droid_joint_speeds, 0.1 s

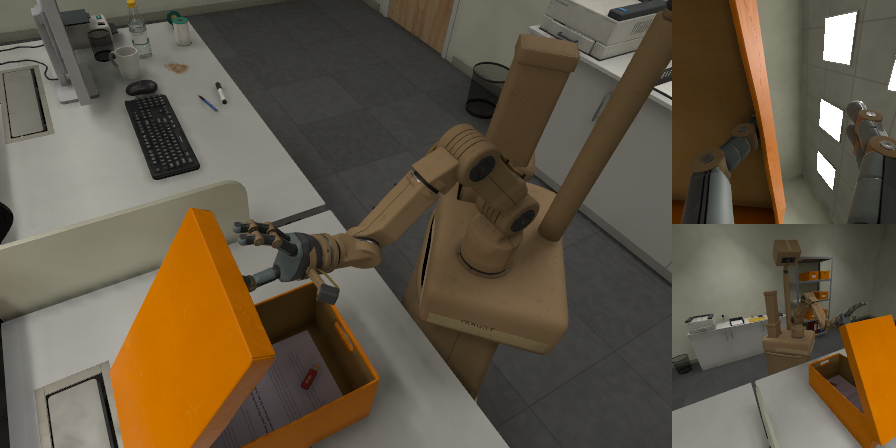R joints 46 35 101 19 -81 26, 442 -372 462, 69 -62 37, -27 26 93, 61, tips 0 -21 125, 10 54 125, -10 56 124. Torso joints 450. Camera 765 -175 928, -68 -15 -72, -27 96 6

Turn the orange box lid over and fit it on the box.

[0.24, -0.35, 0.65, -0.41, -0.21, 0.34, 0.38, 0.000, 0.000, 0.000, 0.000, 0.000, 0.000, 0.000, 0.000, 0.000, 0.000]
